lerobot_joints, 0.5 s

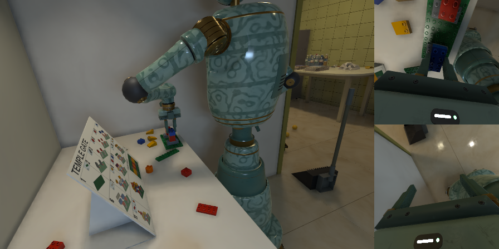R joints -44 9 0 117 134 110 113, 26 -335 732, -34 -30 -89, -62 78 -3, 110. L joints 56 42 -90 115 83 -97 67, 332 166 846, 0 2 -100, -63 -78 -1, 30. Torso joints 397. Base. Camera -290 874 1240, 55 -75 -37, -83 -56 -8
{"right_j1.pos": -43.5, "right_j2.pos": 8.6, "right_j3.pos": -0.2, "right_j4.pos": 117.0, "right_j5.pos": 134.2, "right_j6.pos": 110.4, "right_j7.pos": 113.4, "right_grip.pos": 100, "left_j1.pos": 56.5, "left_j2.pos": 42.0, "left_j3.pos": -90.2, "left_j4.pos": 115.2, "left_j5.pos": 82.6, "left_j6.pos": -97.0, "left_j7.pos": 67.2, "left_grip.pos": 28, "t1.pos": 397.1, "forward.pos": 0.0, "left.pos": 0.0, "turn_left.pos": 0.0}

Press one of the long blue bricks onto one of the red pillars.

{"right_j1.pos": -43.4, "right_j2.pos": 8.7, "right_j3.pos": -0.3, "right_j4.pos": 117.2, "right_j5.pos": 134.0, "right_j6.pos": 110.8, "right_j7.pos": 113.3, "right_grip.pos": 100, "left_j1.pos": 55.7, "left_j2.pos": 41.8, "left_j3.pos": -90.2, "left_j4.pos": 114.1, "left_j5.pos": 81.6, "left_j6.pos": -95.8, "left_j7.pos": 66.0, "left_grip.pos": 19, "t1.pos": 396.3, "forward.pos": 0.0, "left.pos": 0.0, "turn_left.pos": 0.0}
